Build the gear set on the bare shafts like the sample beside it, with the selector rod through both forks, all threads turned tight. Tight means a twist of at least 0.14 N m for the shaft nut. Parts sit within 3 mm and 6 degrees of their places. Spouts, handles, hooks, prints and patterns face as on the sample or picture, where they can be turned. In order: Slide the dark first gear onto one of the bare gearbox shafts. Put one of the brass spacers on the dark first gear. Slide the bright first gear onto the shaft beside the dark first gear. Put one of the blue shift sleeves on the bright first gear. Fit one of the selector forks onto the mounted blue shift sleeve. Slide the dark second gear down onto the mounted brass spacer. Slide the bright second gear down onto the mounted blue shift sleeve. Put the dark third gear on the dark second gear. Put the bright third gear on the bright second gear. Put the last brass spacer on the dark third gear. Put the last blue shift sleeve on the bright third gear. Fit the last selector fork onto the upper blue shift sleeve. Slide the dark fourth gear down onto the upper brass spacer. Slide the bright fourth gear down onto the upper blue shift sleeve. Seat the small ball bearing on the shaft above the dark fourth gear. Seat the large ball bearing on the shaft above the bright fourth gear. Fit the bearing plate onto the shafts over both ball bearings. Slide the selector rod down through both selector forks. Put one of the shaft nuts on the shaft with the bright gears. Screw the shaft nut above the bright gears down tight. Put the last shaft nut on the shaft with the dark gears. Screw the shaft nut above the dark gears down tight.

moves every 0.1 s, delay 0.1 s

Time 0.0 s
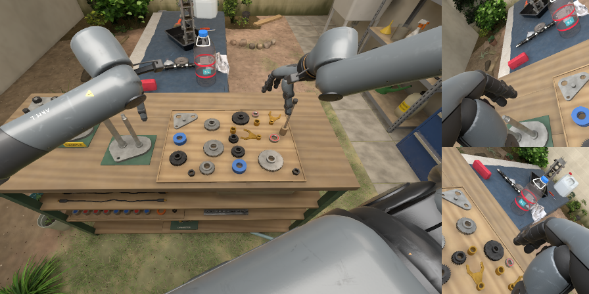C553 R543598368500600499460501592096t517487622i529606624m506607625r482607621e596502282 L441591357500600500539500408096t517513622i529394623m506393625r482393621e393564266 E477553

hold
R500497500 L500497500
R500492500e500492500 L500492500e500492500
R500488499e502488501 L500488499e500487500
R500490499e502490501 L500490499e500489499
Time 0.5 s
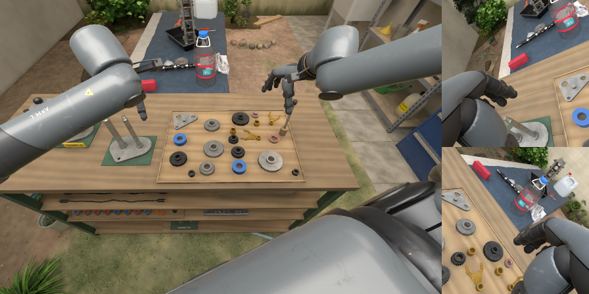C553 R543598368500600499460501592096t517487622i529606624m506607625r482607621e596502282 L441591357500600500539500408096t517513622i529394623m506393625r482393621e393565266 E477553

hold
hold
R500500501
hold
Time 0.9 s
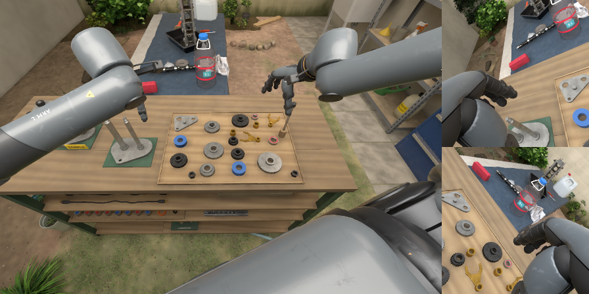C553 R543598368500600499460501592096t517487622i529606624m506607625r482607621e596502282 L441591357500600500539500408096t517513622i529394623m506393625r482393621e393564266 E477553

hold
hold
B500500496
B500500489
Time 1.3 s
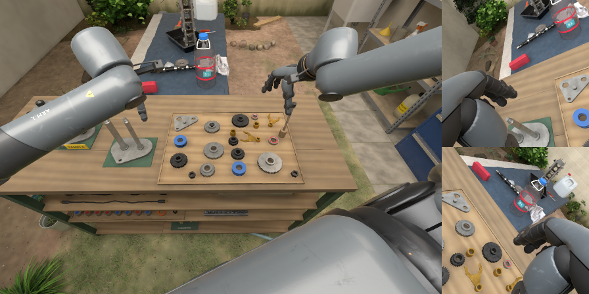C553 R543598368500600499460501592096t517487622i529606624m506607625r482607621e596502283 L441591357500600500539500408096t517513622i529394623m506393625r482393621e393564266 E477553

B500500481
B500500474
R502500500 B500500468
L502499500 B500500462
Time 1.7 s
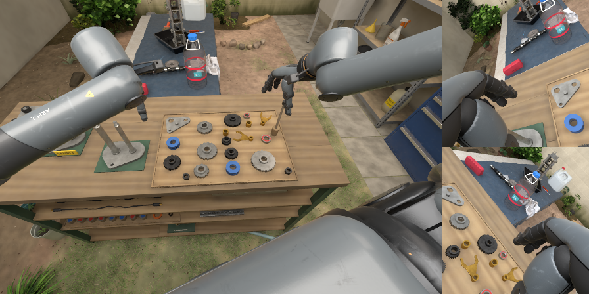C553 R543598368500600499460501592096t517487622i529606623m506607625r482607621e595502283 L441591357500600500539500408096t517513622i529394623m506393625r482393621e392564264 E477553

B500500456
B500500451
R501500499 B500500447
B500500441
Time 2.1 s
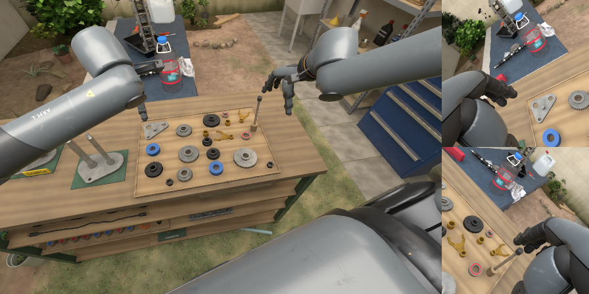C553 R543598368500600499460501592096t517487622i529606623m506607625r482607621e595502284 L441591357500600500539500408096t517513622i529394623m506393625r482393621e392564264 E477553

L501500500 B500500436
B500500432
B500500429
B500500425
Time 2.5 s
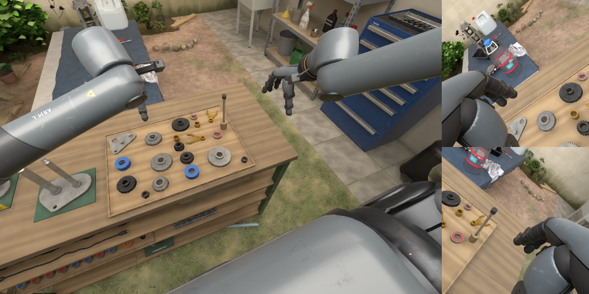C553 R543598367500600499460501592096t517487622i529606623m506607625r482607621e594502285 L441591357500600500539500408096t517513622i529394623m506393625r482393621e392564263 E477553

R501499499 B500500422
B500500419
B500500417
B500500417
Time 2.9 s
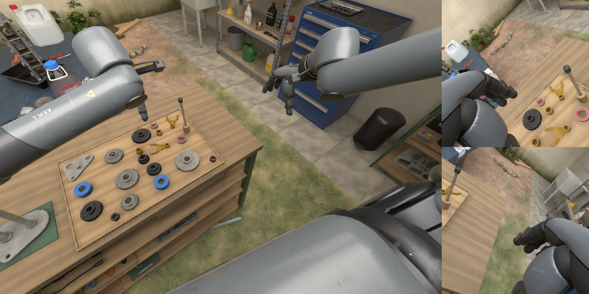C553 R544598367500600499460501592096t517487622i529606623m506607625r482607621e594501285 L441591357500600500539500408096t517513622i529394623m506393625r482393621e392564263 E477553

B500500416
B500500416
B500500416
B500500418
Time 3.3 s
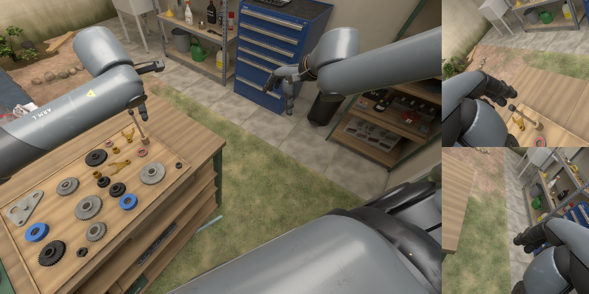C553 R544598367500600499460501592096t517487622i529606623m506607625r482607621e596501282 L441591357500600500539500408096t517513622i529394623m506393625r482393621e393564266 E477553

B500500420
B500500422
B500500425
B500500427
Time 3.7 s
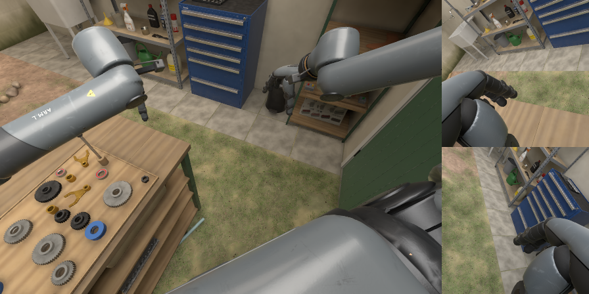C553 R544598367500600499460501592096t517487622i529606623m506607625r482607621e594501284 L441591357500600500539500408096t517513622i529394623m506393625r482393621e392564263 E477553

B500500430
B500500435
R499500500 B500500441
B500500446
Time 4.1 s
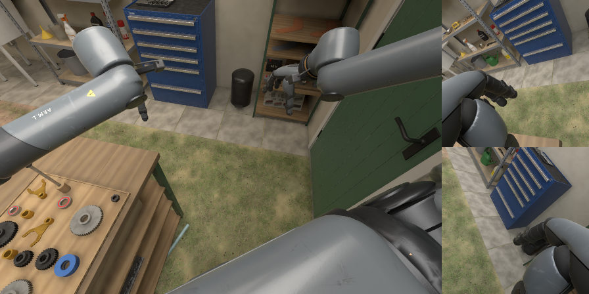C553 R544598367500600499460501592096t517487622i529606623m506607625r482607621e594501284 L441591357500600500539500408096t517513622i529394623m506393625r482393621e392564264 E477553

B500500451
B500500456
B500500462
L499500499 B500500469
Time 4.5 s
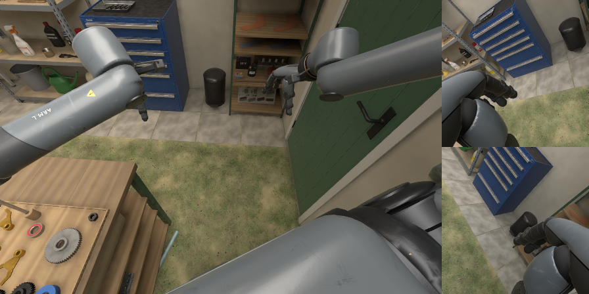C553 R543598367500600499460501592096t517487622i529606623m506607625r482607621e595502283 L441591357500600500539500408096t517513622i529394623m506393625r482393621e392564265 E477553

R499500500 B500500475
B500500482
B500500488
R498499500 L498500500
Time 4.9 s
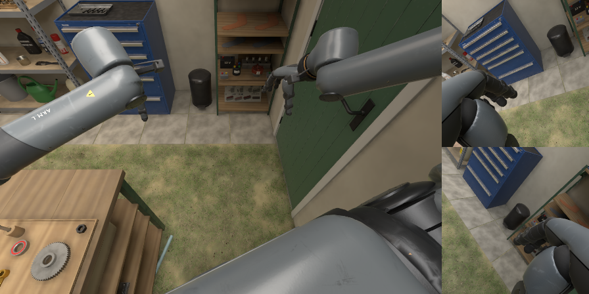C553 R543598368500600499460501592096t517487622i529606623m506607625r482607621e595502283 L441591357500600500539500408096t517513622i529394623m506393625r482393621e392564266 E477553

B505500505
B516500519
R498501502 L498501501 B529501536
L495503504 B541502550
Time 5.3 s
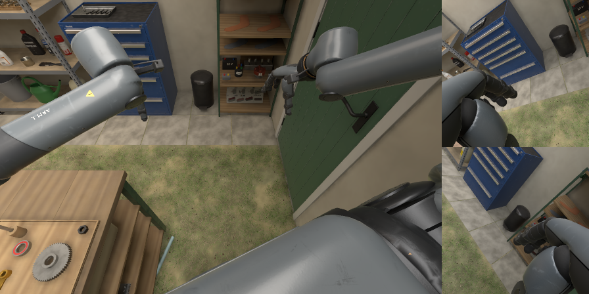C553 R543597368500600500460500592096t517487622i529606623m506607625r482607621e596502282 L440590358499600501539501408096t517513622i529394623m506393625r482393621e392564268 E477553

R493503507 B550503560
L494503505 B556503564
B557503565
B557504566
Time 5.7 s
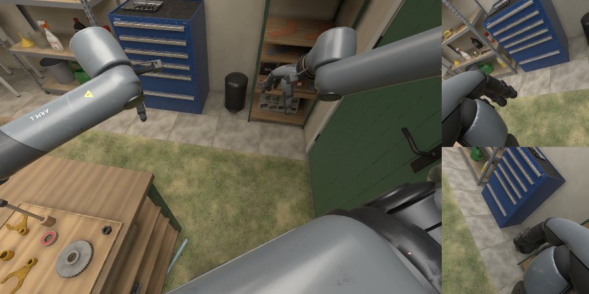C554 R543599367500600499460501592096t517487622i529606623m506607625r482607621e599502276 L440591357500600500540500408096t517513622i529394623m506393625r482393621e395564264 E477553

B553503562
B547503553
B537502540
R502499498 B525501528
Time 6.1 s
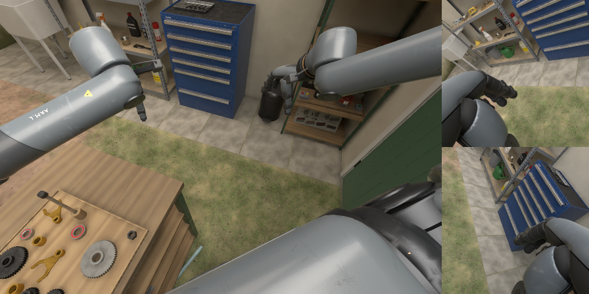C554 R543598367501600499460501592096t517487622i529606623m506607625r482607621e597502281 L441592357500600500539500408096t517513622i529394623m506393625r482393621e393564264 E477553

B512501512
R506497494 L506496495 B502501507
R506497493 B499501516
R502498496 L502498496 B499501533
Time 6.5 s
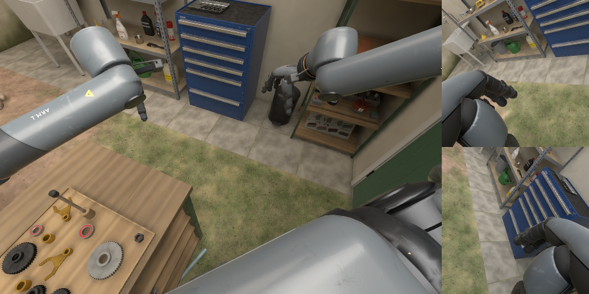C553 R543598368500600499460501592096t517487622i529606623m506607625r482607621e596502282 L441591357500600500539500408096t517513622i529394623m506393625r482393621e393564266 E477553

R496500502 B500501551
B501501562
L494502502 B501500568
R498499499 B500500570
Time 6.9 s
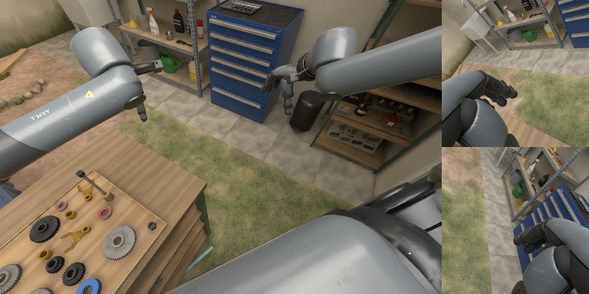C554 R543598368500600499460501592096t517487622i529606623m506607625r482607621e598502279 L441591357500600500540500408096t517513622i529394623m506393625r482393621e394564268 E477553

L502497496 B499501570
B499501566
B500501559
B500501548
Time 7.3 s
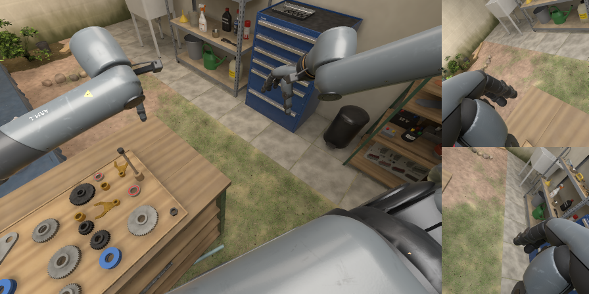C553 R542598368500600499460501592096t517487622i529606623m506607625r482607621e597502281 L440591357500600501539501408096t517513622i529394623m506393625r482393621e393564269 E477553

B500501535
R501501500 L501500501 B500501519
R503500498 L503499499
R504499498 L504499499
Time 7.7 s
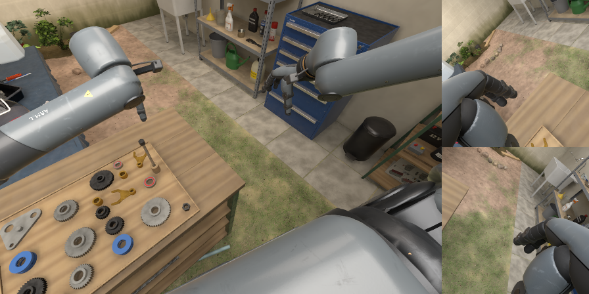C553 R543598367501600499460501592096t517487622i529606623m506607625r482607621e597502282 L441591357500600500539500408096t517513622i529394623m506393625r482393621e393564265 E477553

L503499500
hold
hold
hold
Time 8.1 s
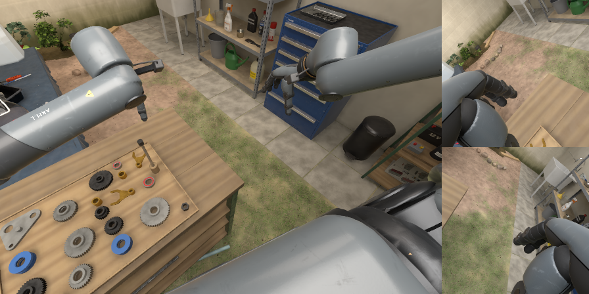C553 R543598368500600499460501592096t517487622i529606623m506607625r482607621e596502282 L441591357500600500539500408096t517513622i529394623m506393625r482393621e392564266 E477553

hold
hold
hold
hold
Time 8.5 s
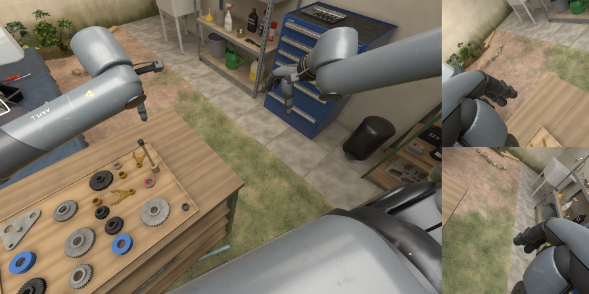C553 R543598368500600499460501592096t517487622i529606623m506607625r482607621e596502282 L441591357500600500539500408096t517513622i529394623m506393625r482393621e393564266 E477553

B500500500 E505500
E523500
E552501
E585501
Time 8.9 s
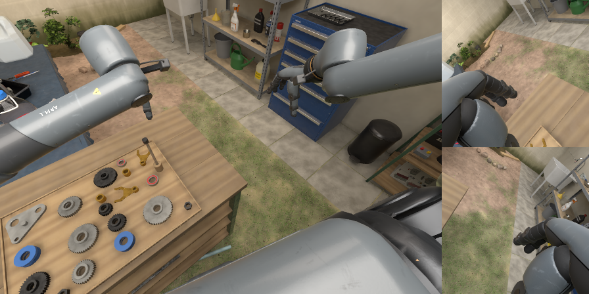C553 R550598365500600499465501594096t517487622i529606623m506607625r482607621e599502277 L448591360500600500535500406096t517513622i529394623m506393625r482393621e395564271 E480553

E614501
E634501
E643501
E640502
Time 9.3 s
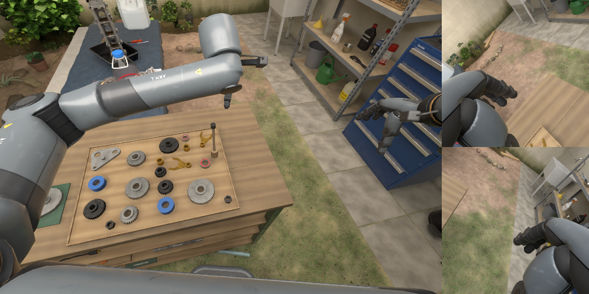C554 R615598315500600499522501598096t517487622i529606623m506607625r482607621e608502215 L527591367500600500478500403096t517513622i529394623m506393625r482393621e434564322 E513554

E626502
E601501
E566500
hold
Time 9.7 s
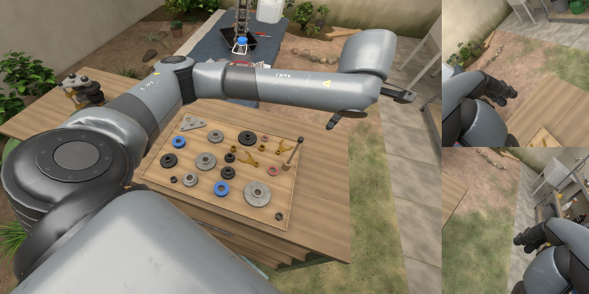C554 R640598257499600499562501578096t517487622i529606623m506607625r482607621e590502170 L583591342500600500437500422096t517513622i529394623m506393625r482393621e480564341 E539554

hold
hold
hold
hold
hold
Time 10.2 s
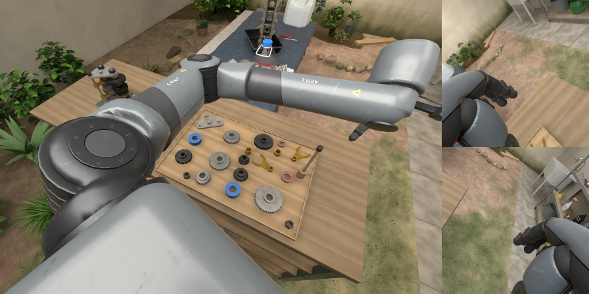C554 R642598246499600500568501573096t517487622i529606623m506607625r482607621e585502163 L592591335500600500432500427096t517513622i529394623m506393625r482393621e489564343 E543554

hold
Lm500502500
Lm500519499r501511502
Lm500544486r504542495
Li500501500m500555464r505563468
Lm500542457r504552450
Lm500519469r501524456
